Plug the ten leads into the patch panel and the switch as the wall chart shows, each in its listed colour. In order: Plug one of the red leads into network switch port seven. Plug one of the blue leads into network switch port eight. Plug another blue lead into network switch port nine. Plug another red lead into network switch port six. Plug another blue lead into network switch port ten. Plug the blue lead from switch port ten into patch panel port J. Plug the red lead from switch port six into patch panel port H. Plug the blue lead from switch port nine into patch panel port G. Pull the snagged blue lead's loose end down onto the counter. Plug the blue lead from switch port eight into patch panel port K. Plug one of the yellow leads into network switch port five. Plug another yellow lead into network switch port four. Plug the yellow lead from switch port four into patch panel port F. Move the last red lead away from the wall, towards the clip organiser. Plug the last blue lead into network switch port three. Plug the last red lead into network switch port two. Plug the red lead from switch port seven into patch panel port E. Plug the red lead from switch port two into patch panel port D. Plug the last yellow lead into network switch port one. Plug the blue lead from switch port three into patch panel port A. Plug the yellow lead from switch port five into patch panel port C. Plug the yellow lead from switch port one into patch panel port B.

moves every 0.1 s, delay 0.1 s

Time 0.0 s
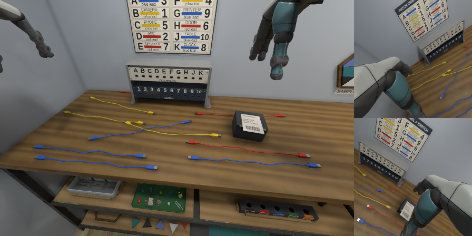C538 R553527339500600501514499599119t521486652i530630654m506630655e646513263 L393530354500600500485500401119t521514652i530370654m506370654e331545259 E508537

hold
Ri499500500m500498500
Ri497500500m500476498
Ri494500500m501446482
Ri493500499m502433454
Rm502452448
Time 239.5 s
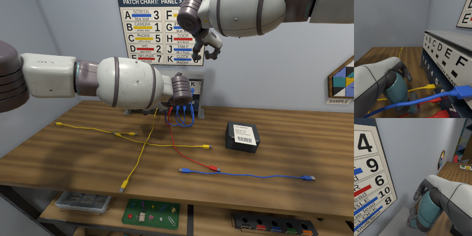C535 R530539430486584553597500526014t524534633i526583635m509554593e591492313 L469596400496584555600504503022t524472633i526415635m509446592e409522314 E495534

L497495475
L497495476e493485494
L498495475t500499500e496476493
L498494475e495479493
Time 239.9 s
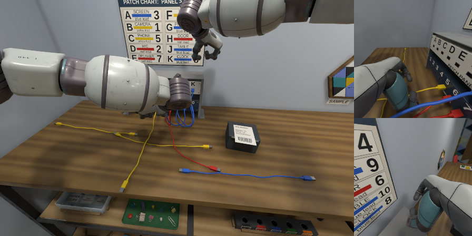C535 R530539430486584553597500526014t524534633i526583635m509554593e591492313 L468594390496583555600503503018t524469634i525415635m509446592e404519312 E495534

L497495475e493489494
L496496478e492495495
L497497482e493497496
L499498490e497497498
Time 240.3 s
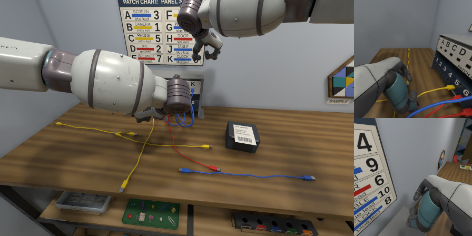C535 R530539430486584553597500526014t524534633i526583635m509554593e591492313 L466592380496583555600503503018t524468634i525415635m509446592e401512309 E495534

L500500496
hold
hold
hold
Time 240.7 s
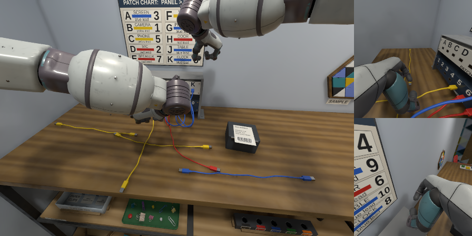C535 R530539430486584553597500526014t524534633i526583635m509554593e591492313 L466592379496584555600504503018t524468634i525415635m509446592e400512309 E495534

hold
hold
L500490499t500499500i500502500
L500479498t500499499e502478494
L500466495t501495498i501506498m500500498e504463489
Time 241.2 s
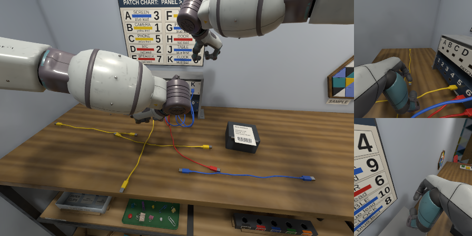C535 R530539430486584553597500526014t524534633i526583635m509554593e591492313 L466591378496584554600504503017t524468634i525415635m509446592e400512309 E495534

L499458491500501500500t500498500i500501500m500500501e497463485
L495455487500505500500t500497499i500503499m500500499e484470480
L489459488499509500500t500502501i500498501m500500501e473479477
L484476492499514500500t500501501e464494477
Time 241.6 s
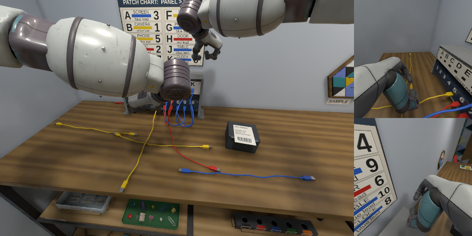C535 R530539430486584553597500526014t524534633i526583635m509554593e591492313 L465575375497584555600503500012t524465633i526419634m509446592e398498303 E495534

L482493498500518500500t500501501e458505477
L482503501501520499500
L482503501501520499500
L482501501501520499500e456516472
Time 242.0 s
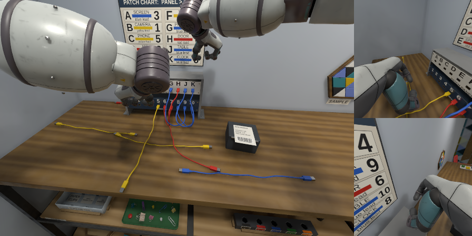C535 R530539430486584553597500526014t524534633i526583635m509554593e591492313 L460570373510584553597503477014t524466633i526417635m509446593e383498293 E495534

L481500501501520500500e457517470
L482502501500520500500
L483503501500520499500
L486505502501520499500
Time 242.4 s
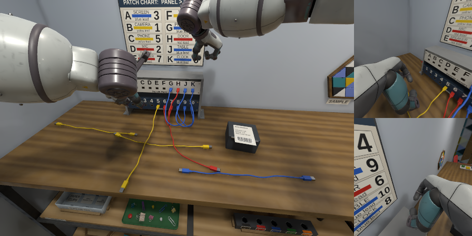C535 R530539430486584553597500526014t524534633i526583635m509554593e591492313 L453570374524584548588503452014t524466633i526417635m509446593e366503282 E495534

L487508502501520499500
L490512501501520499500
L491514501500520499500e477515475
L492516502500520499500
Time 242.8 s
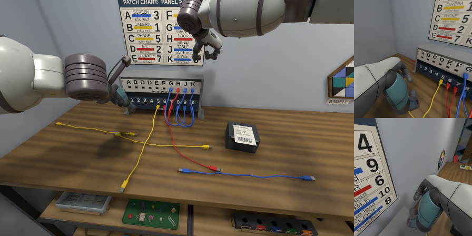C535 R530539430486584553597500526014t524534633i526583635m509554593e591492313 L449573374537584539571502430014t524466633i526417635m509446593e354510271 E495534

L493515503500520499500
L493517502500520499500
L494516502500520499500
L494517502501520499500
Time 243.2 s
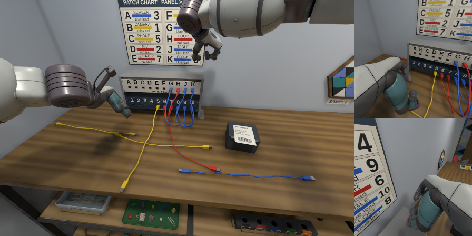C535 R530539430486584553597500526014t524534633i526583635m509554593e591492313 L446580374546585527549501413014t524466633i526417635m509446593e347515263 E495534

L493516503501519499500
L493517503500519499500e494514494
L494517504500520499500e496512497
L494521505500520499500e499511502
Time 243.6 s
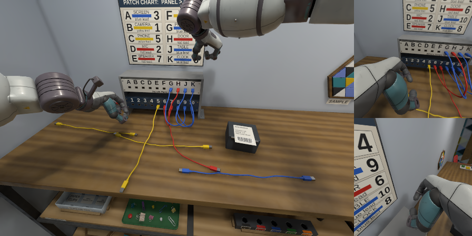C535 R530539430486584553597500526014t524534633i526583635m509554593e591492313 L444587374552585513523501403014t524466633i526417635m509446593e344520259 E495534

L494525507500518500500e502509507
L497533509500513500500e505512513
L499540510500507499500e506514515
L500537507
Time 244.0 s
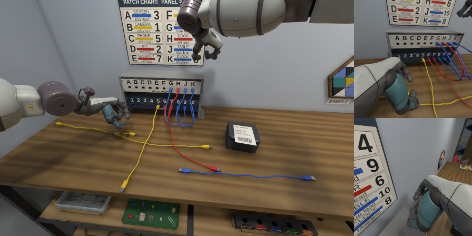C535 R530539430486584553597500526014t524534633i526583635m509554593e591492313 L443597376553585499498500400014t524466633i526417635m509446593e344524262 E495534

L500527503
L500514500
hold
hold
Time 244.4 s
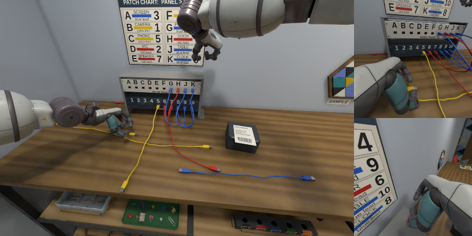C535 R530540430486584553597500526014t524534633i526583635m509554593e591492313 L443609377554584497496500400014t524466633i526417635m509446593e346529265 E495534

hold
hold
L497507505
L495513510
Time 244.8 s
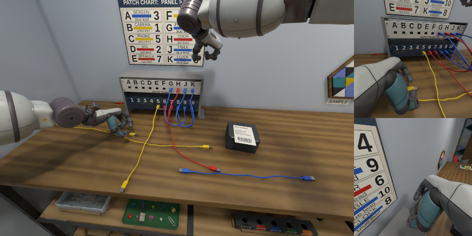C535 R530539430486584553597500526014t524534633i526583635m509554593e591492313 L443609377554584498496500400014t524466633i526417635m509446593e346529265 E495534

L495518512
L495519511500499500500
L497519507
L499516503e503502505
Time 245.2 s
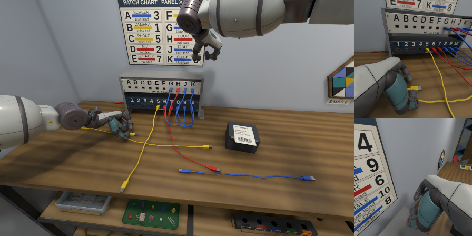C535 R530540430486584553597500526014t524534633i526583635m509554593e591492313 L440616381554584498496500400014t524466633i526417635m509446593e347532268 E495534

L500509501
hold
hold
L500502500
Lt499501500
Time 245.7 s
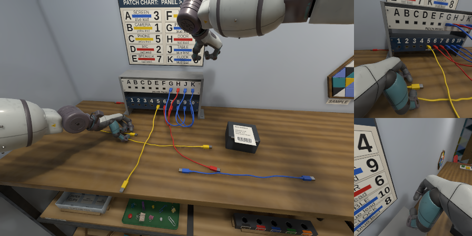C535 R530539430486584553597500526014t524534633i526583635m509554593e591492313 L440619382554584498497500400014t525466633i526417635m509446593e348533270 E495534

L500501500
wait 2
L501503501501501500500
L501504501501502500500
L501504501
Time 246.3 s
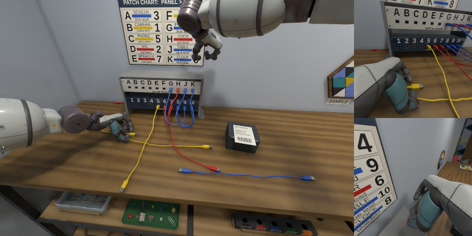C535 R530539430486584553597500526014t524534633i526583635m509554593e591492313 L440619382554584498496500400014t524466633i526417635m509446593e348533270 E495534

Lt499500501
L500504501500500500500
hold
Lt498500501
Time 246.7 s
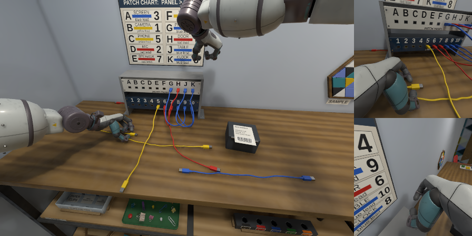C535 R530539430486584553597500526014t524534633i526583635m509554593e591492314 L441619382554584497495500400014t525466633i526417635m509446593e348533270 E495534

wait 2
Lt499497500i500503500
Lt499495500i500505500
hold
Lt499501500i500505500
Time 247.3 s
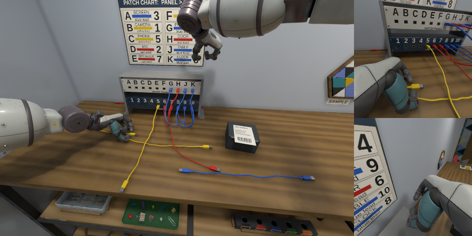C535 R530539430486584553597500526014t524534633i526583635m509554593e591492314 L441619382554584497495500400011t525465633i526421635m509446593e348534270 E495534

Lt499502500i500505500
hold
Li500505500
Li500505500
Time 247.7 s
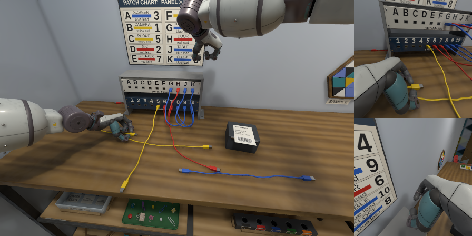C535 R530539430486584553597500526014t524534633i526583635m509554593e591492313 L441619382554584497495500400010t525466632i527426635m509446593e348533270 E495534

hold
Li501505500
Li501505500
Li501505500
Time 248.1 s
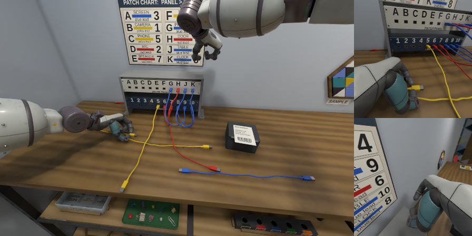C535 R530539430486584553597500526014t524534633i526583635m509554593e591492313 L441619382554584497495500400007t525466632i527432635m509446593e348534270 E495534

Li500501500
Lt499496500i500503498m500500499
Lt500492499i501506496m500500496
Lt500490497i502509494
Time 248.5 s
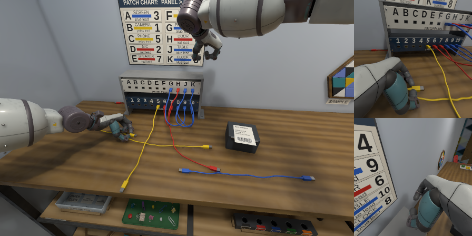C535 R530539430486584553597500526014t524534633i526583635m509554593e591492313 L441619382554584497495500400004t525465633i528434635m509446592e348534270 E495534

Lt500490497i502510495m500500496
Li502511494m500500496
L501498501t499490496m500500496
L501489501i502512494m500500496
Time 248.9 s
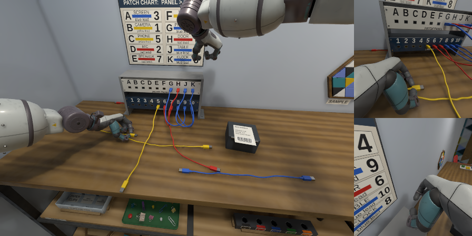C535 R530539430486584553597500526014t524534633i526583635m509554593e591492313 L441619382554584497495500400003t526463633i528434636m509446586e348533270 E495534

L500475500
L499461499t500489496m500500496e496486492
L499452494500499500500e494479486
L501448487500497500500m500500497e493477483
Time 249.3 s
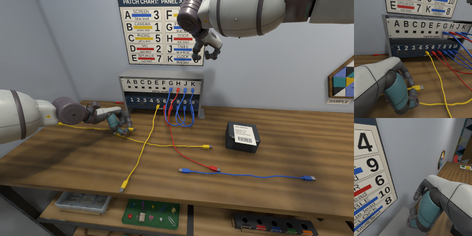C535 R530539430486584553597500526014t524534633i526583635m509554593e591491313 L441607382554584498495500400003t525463633i527434637m509446582e347530267 E495534

L501448480500493501500m500499498e490475476
L501451472500489501500e486485470
L502454467499485500500e484496468
L502455465499482500500e485497469
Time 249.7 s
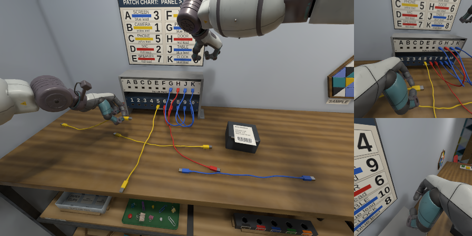C535 R530539430486584552597500526014t524534633i526583635m509554593e591492313 L441587374553584505508501400003t525463634i527434637m509445579e343522258 E495534

L503455465500481500500
L504455465500481501500e492498481
L504456465499481501500e494501487
L503457465499481501500e498497493
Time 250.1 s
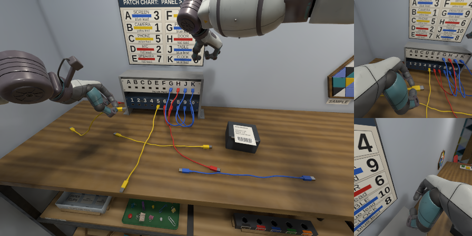C535 R530539430486584553597500526014t524534633i526583635m509554593e591492313 L442568360550584520534502406003t525463634i528434637m509445579e338521247 E495534

L503460468499481501500e502494501
L505462473499481501500e506492511
L507470481499481501500e511485519
L509479491498481501500e516481528
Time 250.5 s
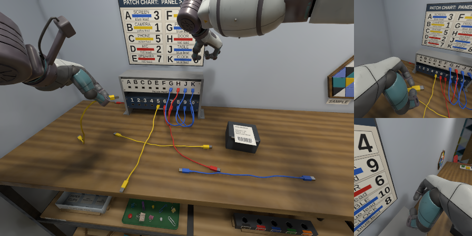C535 R530539430486584553597500526014t524534633i526583635m509554593e591492313 L443551349543584533559502419003t525463634i528434637m509445579e338520246 E495534

L510489502498481501500e522485538
L511498513498480501500e527490547
L513509524499480501500e532490551
L515517535499480501500
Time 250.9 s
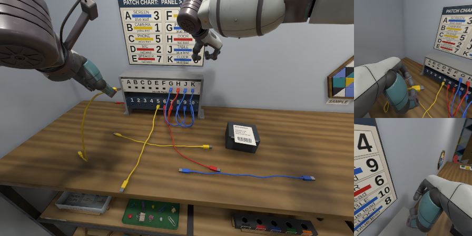C535 R530539430486584553597500526014t524534633i526583635m509554593e591492313 L446547351532584543578502438003t525463634i528434637m509445579e345514259 E495534

L516523542499481501500e542489553
L516527545499480501500e547491553
L516529547499480501500e548496551
L516530547499480501500
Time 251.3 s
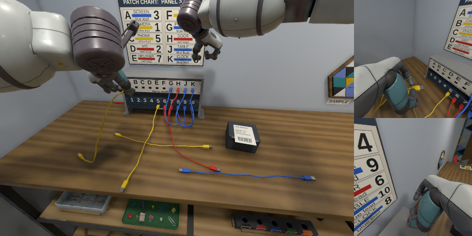C535 R530539430486584553597500526014t524534633i526583635m509554593e591492313 L451556367518585550592502462003t525463634i528434637m509445579e361510280 E495534

L516532547499481501500
L515536544499483501500e547513541
L513541540499486501500e545505533
L510545535500489500500e540506527
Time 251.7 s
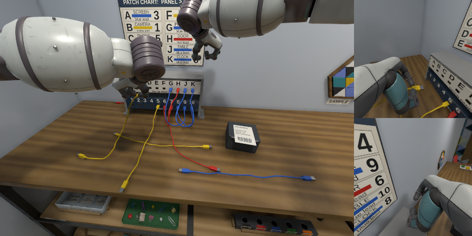C535 R530539430486584553597500526014t524534633i526583635m509554593e591492313 L456569386505585552599503486003t525463634i528434637m509445579e380513298 E495534

L508549530500493500500e531515522
L505552526500497500500
L504549526500499500500
L503540530
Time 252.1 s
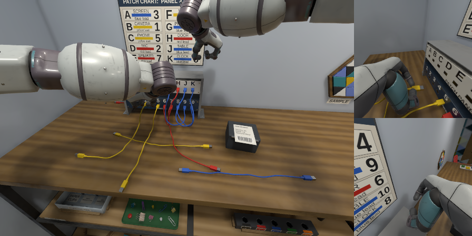C535 R530538430486584553597500526014t524534633i526583635m509554593e591492313 L458587397500586552600504494003t525463634i528434637m509445579e393518307 E495534

L504528530
L504517526
L503509518
hold
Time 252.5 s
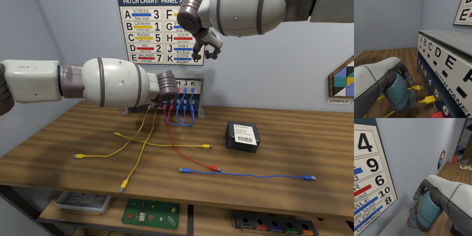C535 R530538430486584553597500526014t524534633i526583635m509554593e591491313 L459596409500585552600504495003t525463634i528434637m509445579e400525312 E495534

hold
hold
L501501500
hold
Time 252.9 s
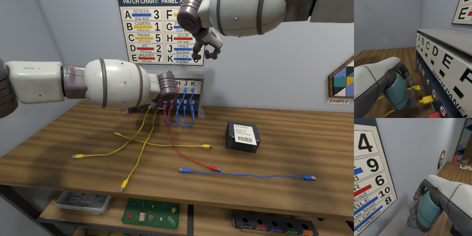C535 R530538430486584553597500526014t524534633i526583635m509554593e591491313 L459597410500585552600504494003t525463634i528434637m509445579e401526312 E495534

hold
hold
hold
L498501504501501500500
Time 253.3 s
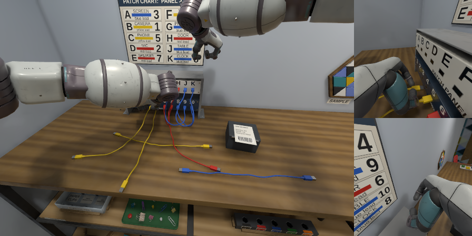C535 R530538430486584553597500526014t524534633i526583635m509554593e591491313 L460597410500585552600504494003t525463634i528434637m509445579e401526312 E495534

L497502507502501501500
hold
L500501502
hold
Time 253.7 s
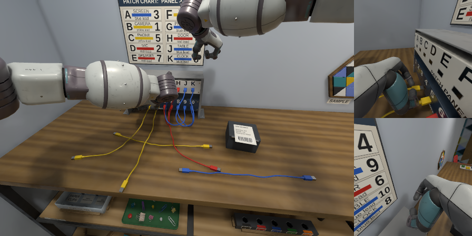C535 R530538430486584553597500526014t524534633i526583635m509554593e591491313 L459598412500585553600505493003t525463634i527434637m509445579e402527312 E495534

hold
hold
L499500502t501486494i503515491
L499500503t502480491i505521486
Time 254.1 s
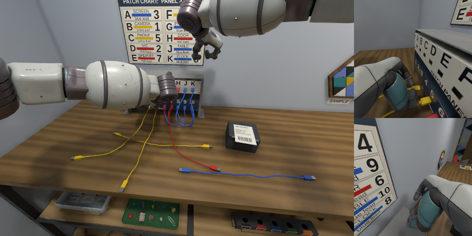C535 R530538430486584553597500526014t524534633i526583635m509554593e591491313 L459598412500584554600504493003t525463634i528434637m509445579e401527312 E495534

L500500506t502477489i505523484
L501501507t502476488i505523483
hold
L500500502m500500499
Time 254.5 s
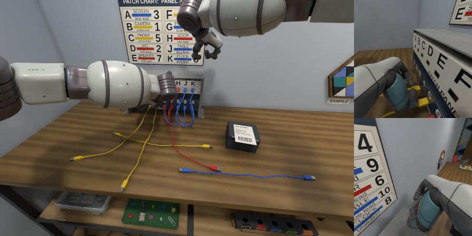C535 R530538430486584553597500526014t524534633i526583635m509554593e591492313 L459598414500585553600504493003t524463634i528434637m509445579e402527313 E495534

hold
hold
hold
L500501504500499500500
L501501506500498500500
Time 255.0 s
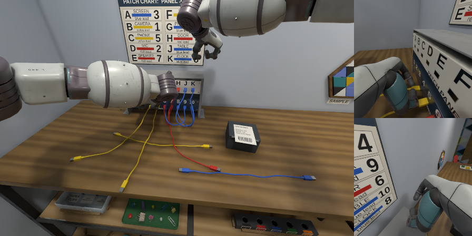C535 R530538430486584553597500526014t524534633i526583635m509554593e591492313 L459598414500584554600504493003t524463634i528434637m509445578e402527313 E495534

L501501506
hold
hold
hold
hold
